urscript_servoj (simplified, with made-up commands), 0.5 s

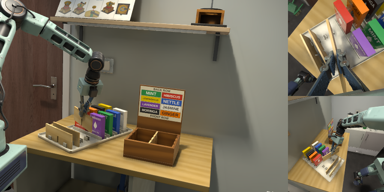R joints -15 42 -64 107 -111 -69 -116, 515 -175 151, 33 26 -91, 61 -79 0, 6. Torso joints 374. Base. Camera -654 -468 503, 98 1 -21, 3 -100 8
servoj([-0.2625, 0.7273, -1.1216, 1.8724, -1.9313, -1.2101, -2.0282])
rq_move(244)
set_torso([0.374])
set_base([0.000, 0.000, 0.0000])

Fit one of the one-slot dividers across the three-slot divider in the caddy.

servoj([-0.3700, 0.6523, -1.3020, 2.0563, -1.9020, -1.1089, -1.8343])
rq_move(255)
